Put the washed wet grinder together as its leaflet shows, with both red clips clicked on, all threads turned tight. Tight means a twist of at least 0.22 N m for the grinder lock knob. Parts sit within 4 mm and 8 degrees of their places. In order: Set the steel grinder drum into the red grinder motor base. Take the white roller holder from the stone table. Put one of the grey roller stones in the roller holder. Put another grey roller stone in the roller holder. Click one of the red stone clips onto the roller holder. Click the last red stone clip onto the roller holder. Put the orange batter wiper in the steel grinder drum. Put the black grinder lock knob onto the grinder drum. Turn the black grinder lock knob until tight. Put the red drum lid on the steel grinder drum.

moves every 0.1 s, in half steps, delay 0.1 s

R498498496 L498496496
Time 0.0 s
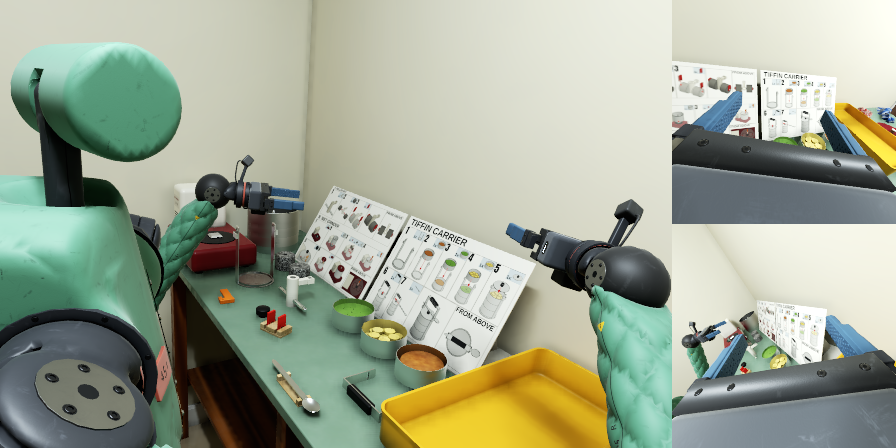C516 R590553438497507600597524501110e567626287 L483569549598507517517502401110e363669518

hold
L499492497
Re497500505 L499488497e502490504
L497486498e502486501
Re494496501 L497482498e500484500
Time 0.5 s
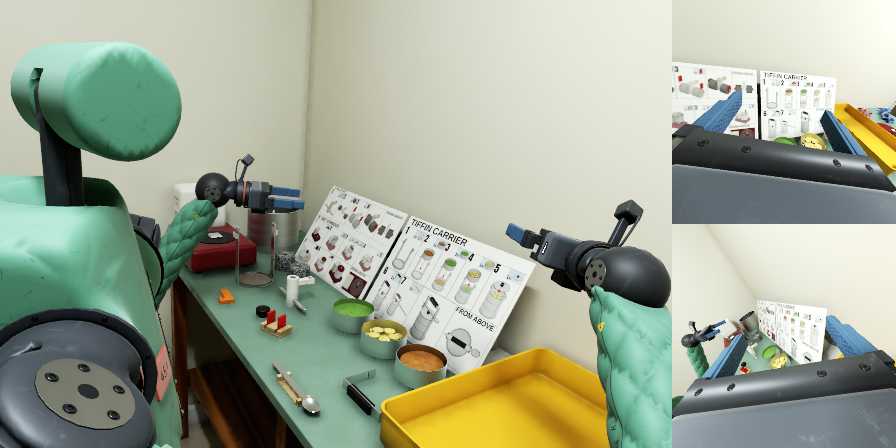C516 R590553438497507600597524501110e566625287 L483568549598507517517502401110e363668518

Re493496500 L498478496e502480501
Re493494500 L499474497e502476504
Re491492499 L499472497e502474504
R499500497e489492498 L498470496e502470504
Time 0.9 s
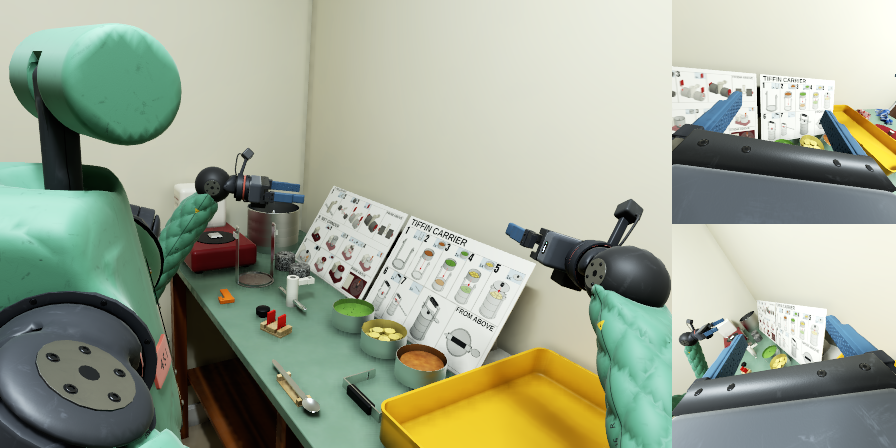C516 R590553438497507600597524501110e565623286 L483564549598507517517502401110e363663518

Re488490497 L498466496e502466501
Re487488499 L498462496e502464501
Re487488499 L499460497e502462504
Re485486498 L498458499e502460504
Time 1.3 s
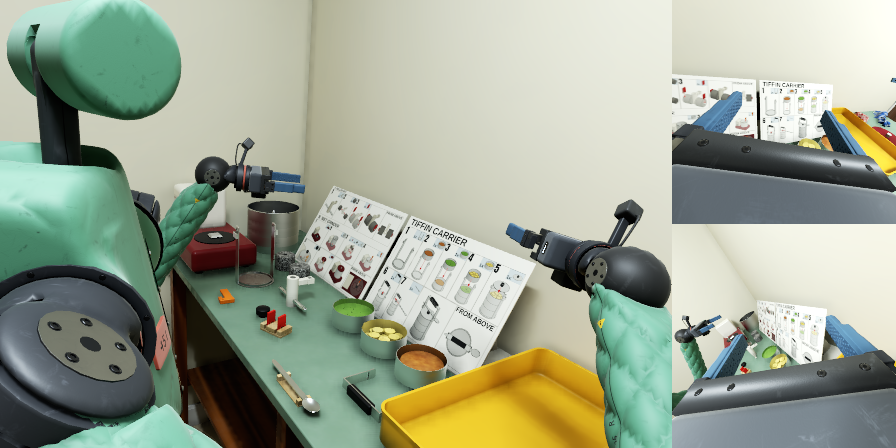C516 R590553438497507600597524501110e562620284 L483556549598507517517502401110e363656518

Re485484498 L497458498e501458503
Re485484498 L498454496e502456504
Re485482498 L498452496e504456505
Re483482497 L499454497e503456507
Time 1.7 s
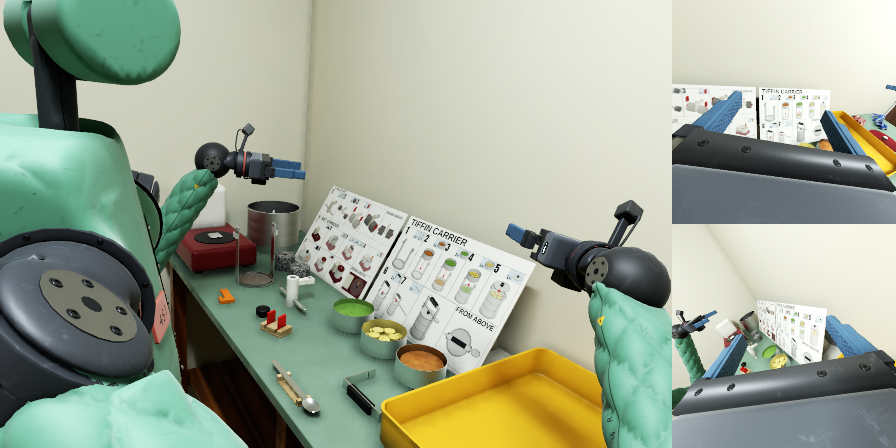C516 R590553438497507600597524501110e558616282 L483547549598507517517502401110e363647518

Re485482498 L499452497e503454507
Re484482499 L498450496e503452507
Re484482499 L498450496e503454507
Re484482499 L498452496e503454507
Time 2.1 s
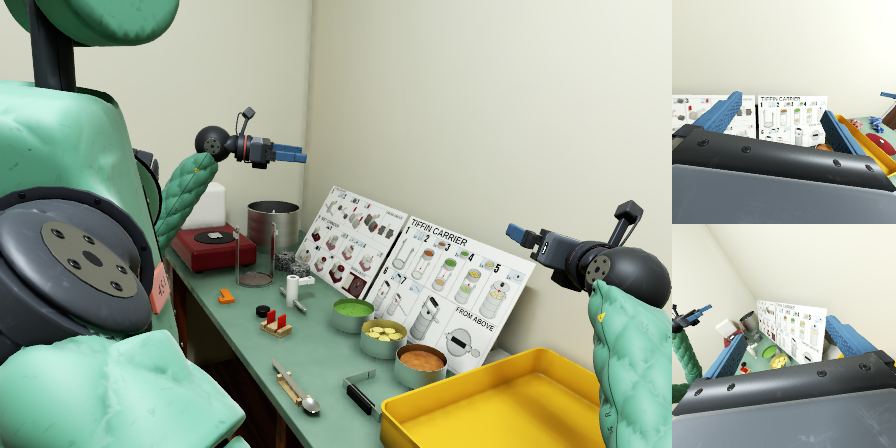C516 R590553438497507600597524501110e554612281 L483538549598507517517502401110e363637519

Re484482499 L498452496e503454507
Re486482500 L498452496e503454507
Re483480501 L499454497e503454507
Re485480502 L499456497e502456504
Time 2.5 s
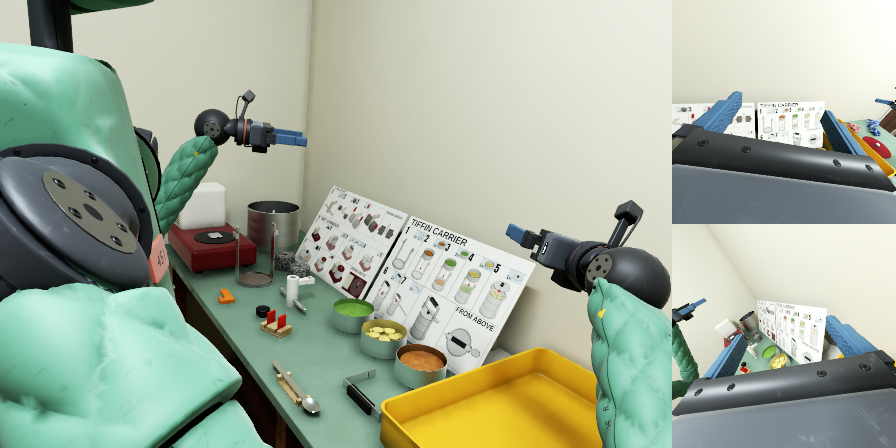C516 R590553438497507600597524501110e551607279 L483528549598507517517502401110e363628519

Re485480502 L498458496e502458501
Re485480502 L497456498e502458501
Re485480502 L497460498e501460498
Re483480504 L498462496e501460498
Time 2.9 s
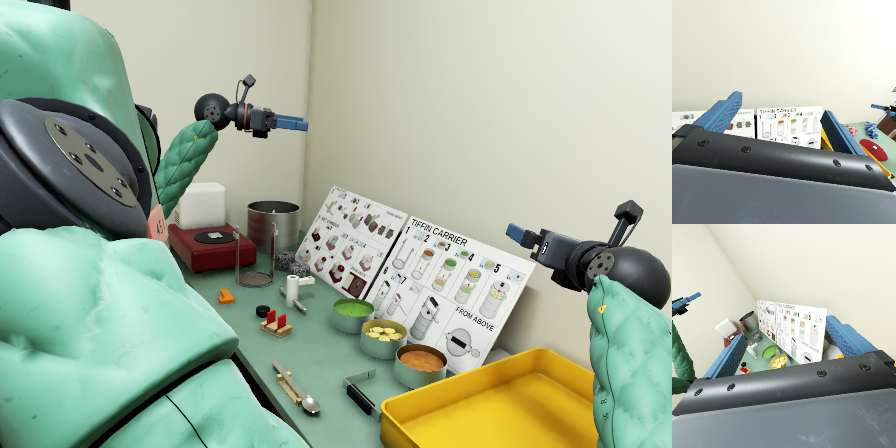C516 R590553438497507600597524501110e547603278 L483519549598507517517502401110e363619519

Re483480504 L498464496e500462496
Re488482504 L499468497e501468498
R499496497e492486505 L499472497e503474502
Re494490506 L498474496e504476505
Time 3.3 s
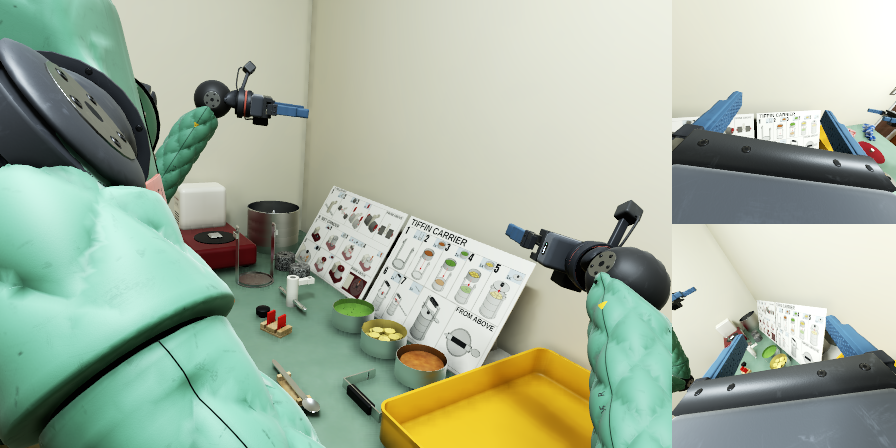C516 R590553438497507600597524501110e544599278 L483513549598507517517502401110e363613518

Re494492506 L498476496e501478506
L498480496e501482506
L498484496e502486504
R498494496 L498488496
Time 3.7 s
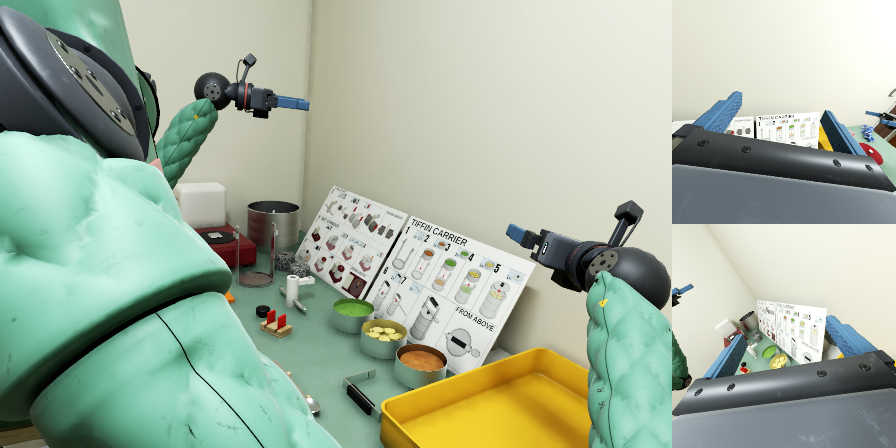C516 R590553438497507600597524501110e542597278 L483509549598507517517502401110e362609518

hold
hold
hold
B500500501
B501503506
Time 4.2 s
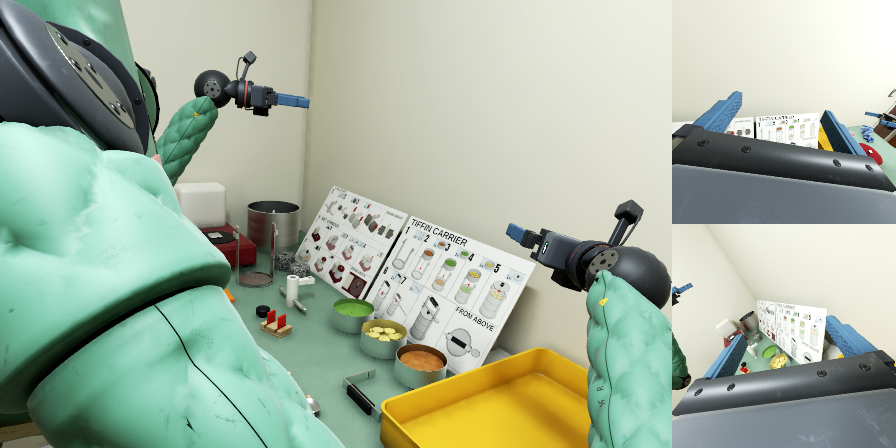C516 R590553438497507600597524501110e542597278 L483508549598507517517502401110e362609518

B503507514
B504512523
B505517533
B507521542
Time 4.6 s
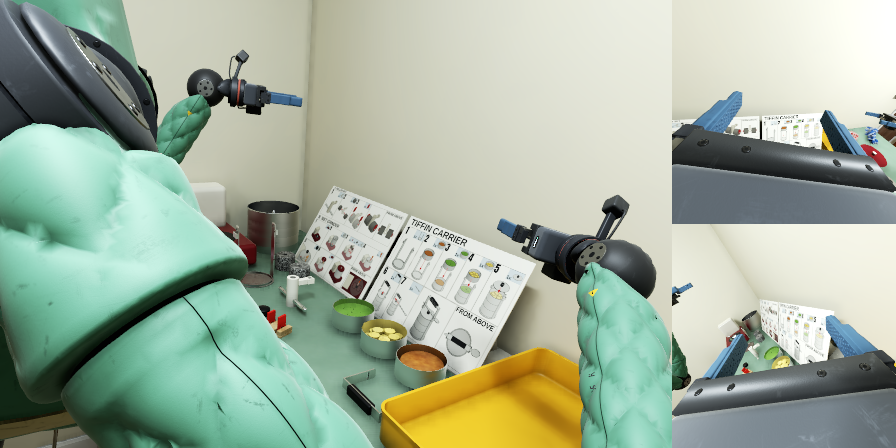C516 R587553451492507599597524506110e548597292 L474508556597507522522502403110e353609519

B509525551
B509529559
B510532565
B511536571
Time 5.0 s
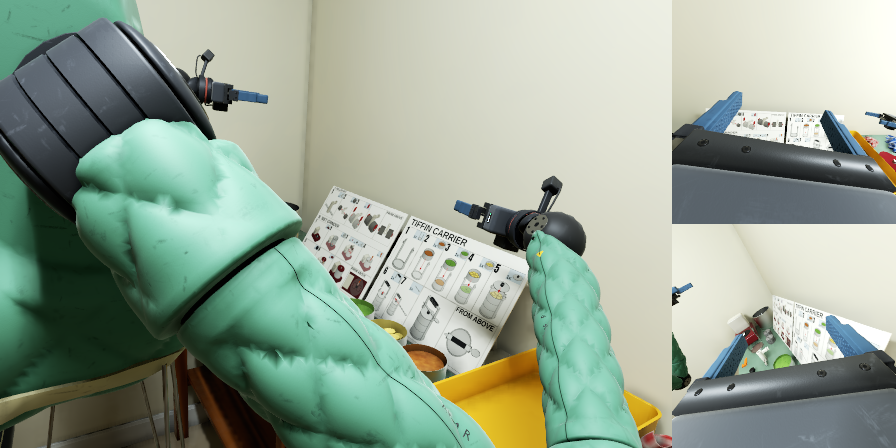C516 R572553490476507597595524521110e560597329 L444508576592507537537502407110e329609519

B511539576
B511539578
B512540581
B512541581
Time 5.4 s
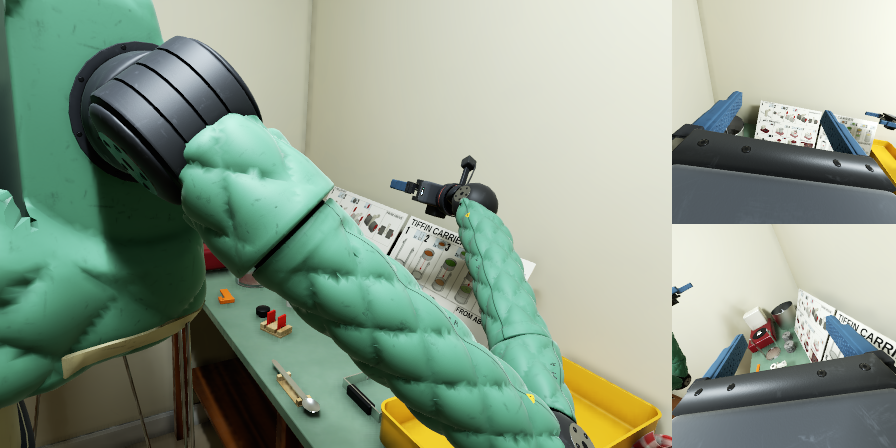C516 R540553541455507589587524542110e566596381 L396508595582507557557502418110e297609513

B512542582
B512540580
B512539578
B511537574
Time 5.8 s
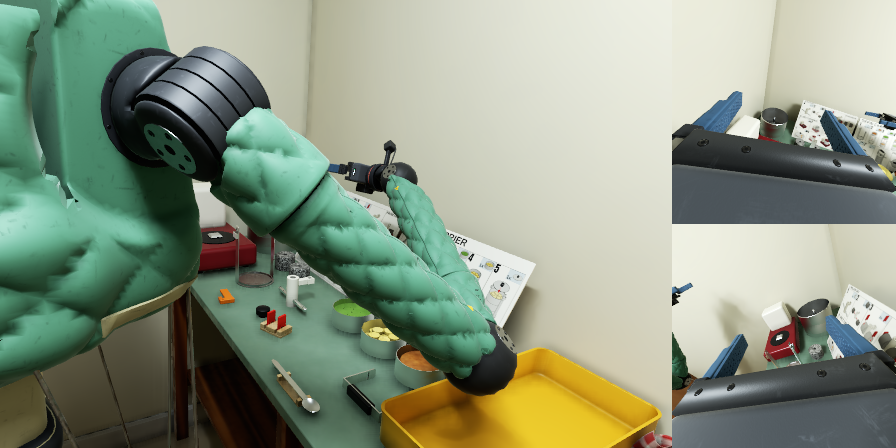C516 R496553584435507575575524562110e559596436 L342508602565507575575502434110e266609500

B510534569
B509530561
B508528555
B507523546
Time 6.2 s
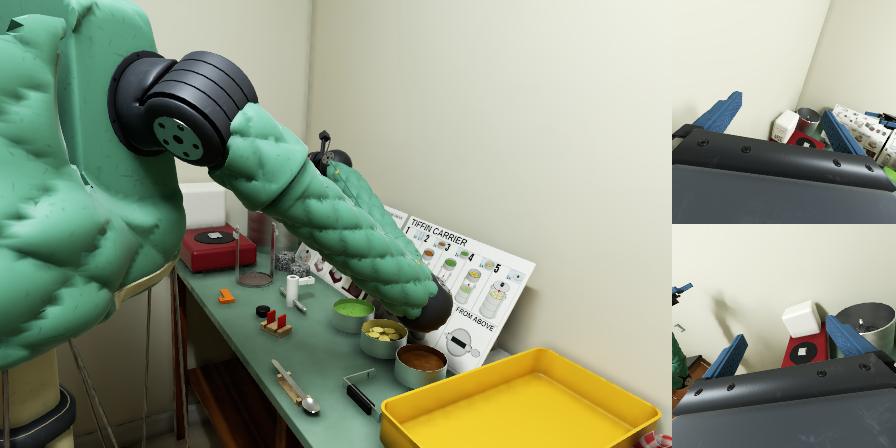C516 R456553609422507563562524575110e548596468 L302508599551507586586502449110e248609487

R502498497 B506519539
B505515529
B504510519
B502504510
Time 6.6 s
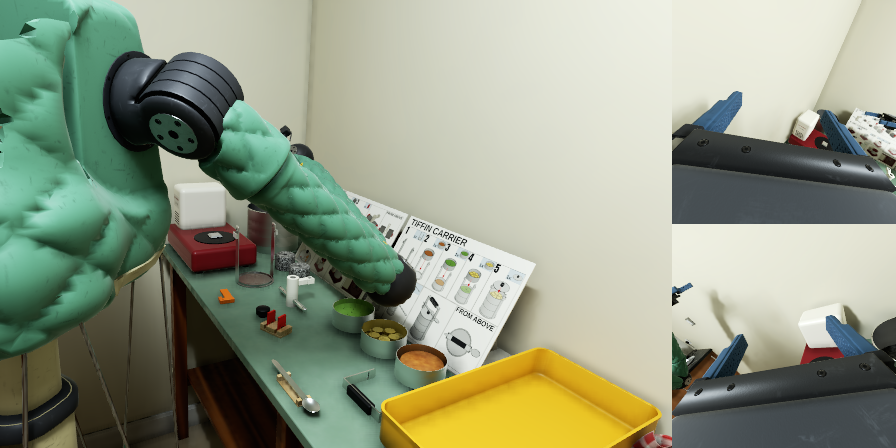C516 R426553622415507552553524582110e534597494 L275508593540507591592502460110e235608475

hold
hold
hold
hold
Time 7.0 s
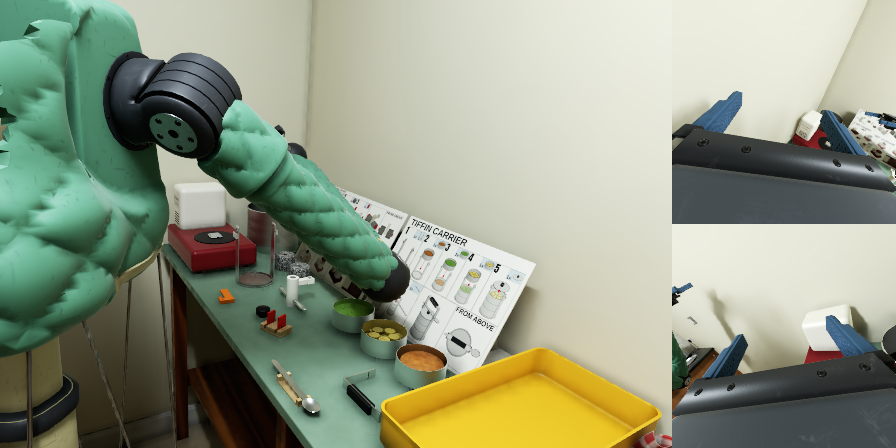C516 R425553623415507552552524582110e534597495 L274508592539507592592502461110e234609474

hold
hold
hold
hold
